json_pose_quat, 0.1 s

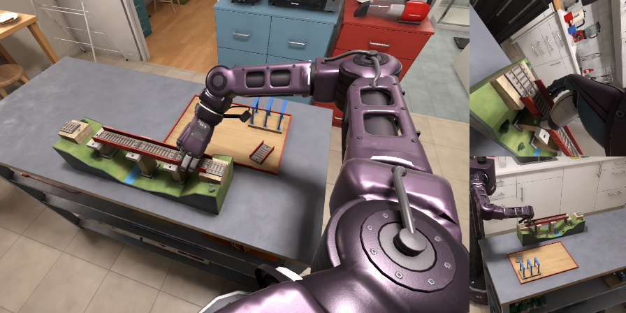R 445 -165 145, 32 23 -92, -58 81 0, 40, tips 13 13 104, 20 65 105, 5 65 105, -9 36 47, -19 35 43. Base. Head -37 53. Camera 110 -47 600, 48 -36 -80, -60 -80 0
{"arm": {"position": [0.445, -0.165, 0.145], "rotation": [0.192, -0.300, 0.933, 0.062], "gripper": 0.040, "thumb": [0.013, 0.013, 0.104], "index": [0.020, 0.065, 0.105], "middle": [0.005, 0.065, 0.105], "ring": [-0.009, 0.036, 0.047], "little": [-0.019, 0.035, 0.043]}, "base": [0.000, 0.000, 0.000], "head": [-0.645, 0.919]}

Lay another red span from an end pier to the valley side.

{"arm": {"position": [0.445, -0.165, 0.144], "rotation": [0.191, -0.300, 0.933, 0.062], "gripper": 0.045, "thumb": [0.013, 0.009, 0.104], "index": [0.020, 0.069, 0.105], "middle": [0.005, 0.069, 0.105], "little": [-0.018, 0.035, 0.043]}}
